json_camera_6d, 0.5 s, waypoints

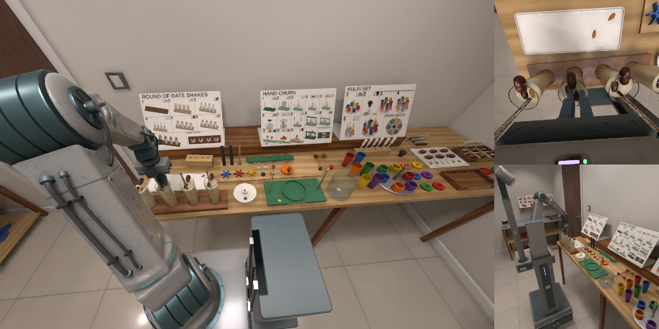R -347 74 705, 1 71 70, 100 -6 6, 10. Base. Head -95 47. Camera 736, 0 -69 -73
{"arm": {"position": [-0.347, 0.074, 0.705], "rotation": [-0.084, -0.698, 0.712, 0.996, -0.064, 0.056], "gripper": 0.010}, "base": [0.000, 0.000, 0.000], "head": [-1.654, 0.812]}

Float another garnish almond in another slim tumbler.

{"arm": {"position": [-0.348, 0.075, 0.706], "rotation": [-0.084, -0.697, 0.712, 0.996, -0.063, 0.056], "gripper": 0.014}, "base": [0.000, 0.000, 0.000], "head": [-1.651, 0.812]}
